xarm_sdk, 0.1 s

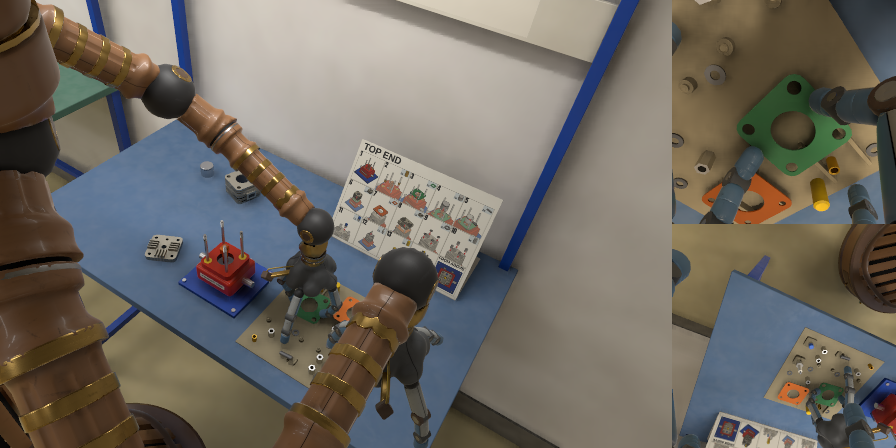R 444 -490 320, 0 0 -100, 0 100 0, 195, tips 0 -110 179, 146 0 157, 0 109 179, -146 0 158. L 599 -121 24, 0 0 -100, -41 91 0, 66, tips 0 43 178, 116 0 177, 0 -42 178, -117 0 176. Base. Camera 72 -745 1108, 49 52 -69, 78 -62 9
right.set_servo_cartesian([443.6, -490.0, 320.2, 179.8, 0.1, 180.0])
right.set_gripper_position(850)
right.move_thumb(0.0, -109.7, 178.9)
right.move_index(146.1, -0.1, 157.5)
right.move_middle(0.0, 109.4, 179.0)
right.move_ring(-145.7, -0.1, 157.6)
left.set_servo_cartesian([598.6, -120.8, 23.6, 179.9, 0.0, -155.9])
left.set_gripper_position(288)
left.move_thumb(0.0, 43.3, 177.6)
left.move_index(116.2, 0.0, 177.1)
left.move_middle(0.5, -42.4, 177.7)
left.move_ring(-116.9, 0.0, 176.3)
base.move(0.0, 0.0, 0.0)

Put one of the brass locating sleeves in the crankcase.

right.set_servo_cartesian([443.6, -490.1, 320.1, 179.7, 0.0, 180.0])
right.move_thumb(0.0, -109.6, 178.9)
right.move_index(146.2, -0.1, 157.7)
right.move_ring(-145.7, -0.1, 157.8)
left.set_servo_cartesian([598.5, -121.5, 29.7, 179.9, 0.0, -155.9])
left.set_gripper_position(224)
left.move_thumb(0.0, 32.8, 173.6)
left.move_index(115.7, 0.0, 177.3)
left.move_middle(0.0, -25.0, 170.8)
left.move_ring(-116.4, 0.0, 176.5)
